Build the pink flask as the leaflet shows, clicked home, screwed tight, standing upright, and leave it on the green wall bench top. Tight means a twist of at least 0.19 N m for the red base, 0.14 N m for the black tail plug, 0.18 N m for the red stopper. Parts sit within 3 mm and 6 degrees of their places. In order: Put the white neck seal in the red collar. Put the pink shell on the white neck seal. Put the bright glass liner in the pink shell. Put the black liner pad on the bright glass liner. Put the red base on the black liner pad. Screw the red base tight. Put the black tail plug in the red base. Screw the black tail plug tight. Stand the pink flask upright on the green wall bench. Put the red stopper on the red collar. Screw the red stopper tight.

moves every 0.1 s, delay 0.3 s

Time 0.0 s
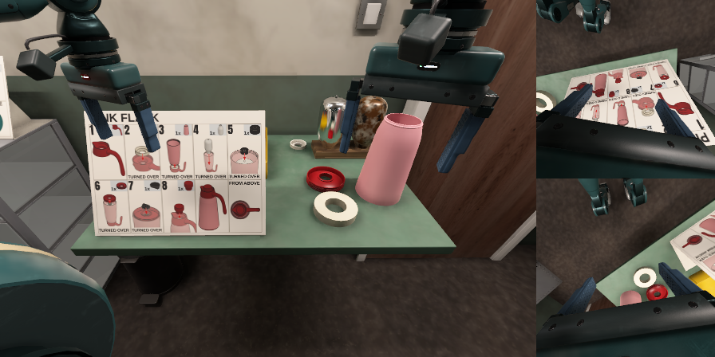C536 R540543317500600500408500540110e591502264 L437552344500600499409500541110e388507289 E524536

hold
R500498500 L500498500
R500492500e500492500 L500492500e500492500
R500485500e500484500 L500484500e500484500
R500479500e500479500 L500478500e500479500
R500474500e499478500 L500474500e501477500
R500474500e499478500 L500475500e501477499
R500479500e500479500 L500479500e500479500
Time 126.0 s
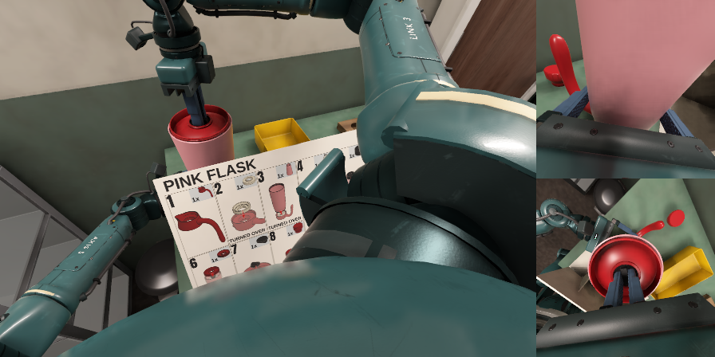C548 R465571351500600500520500598011e540521354 L468619353575521563565500424106e426581248 E449548

R500501500501550500500e500495499
R500501500500550500500
R500501500500550500500
R500501500501550500500e500494498
R500501500500550500500
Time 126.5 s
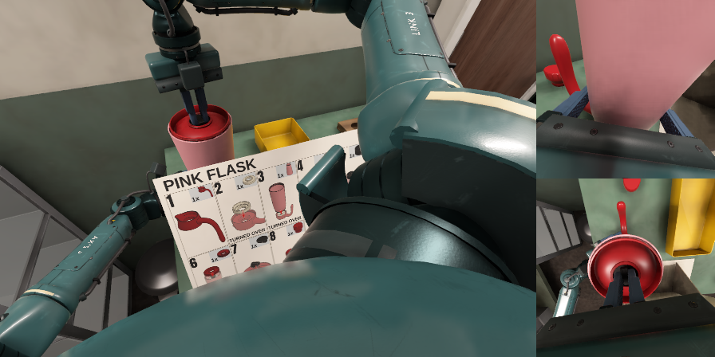C548 R465571351500600500592500540011e540518353 L468619353575521563565500424106e426581248 E449548

R500501500500550500500
R500501501500546500500
R500501500500529500500
R500501500500511500510
R500501500500502500504
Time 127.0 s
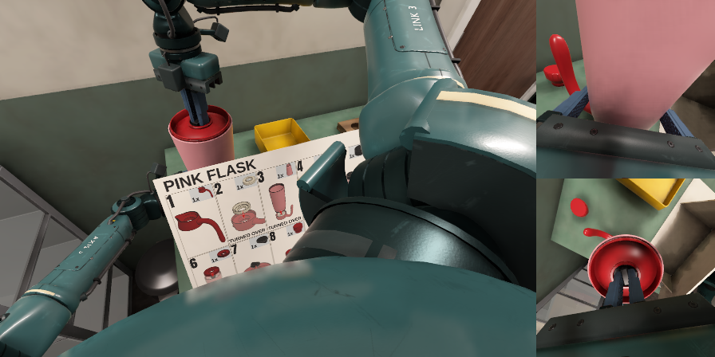C548 R465571351500600500590500456011e540516353 L468619353575521563565500424106e426581248 E449548

R500499500
R500494500
R500489501500496500500
R500492500500478500500e499496498
R500497500500459499500e499500500
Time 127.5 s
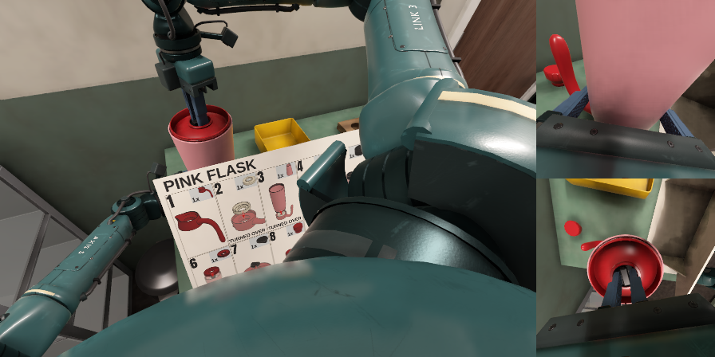C548 R465572351500600500568500427015e540516352 L468619353575521563565500424106e426581248 E449548

R500500500500450499500
R500501500500449500500
R500500500500449500500e501503501
R500500500500449500500
R500500500499449500500
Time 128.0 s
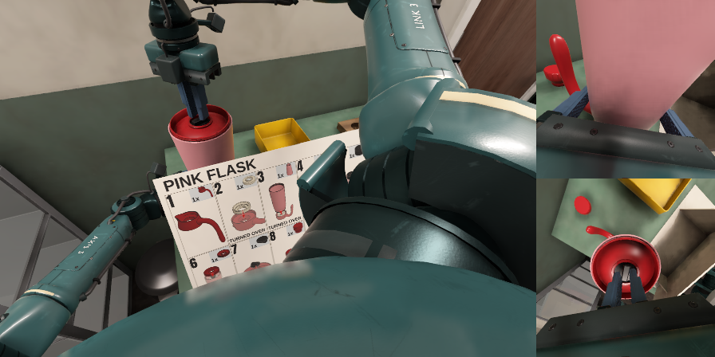C548 R465568351501600500592500462015e539516352 L468619353575521563565500424106e426581248 E449548

R500500500499449500500
R500500500500449500500e500503501
R500500500500449500500
R500500500500449500500
R500500500500450500500e499501500
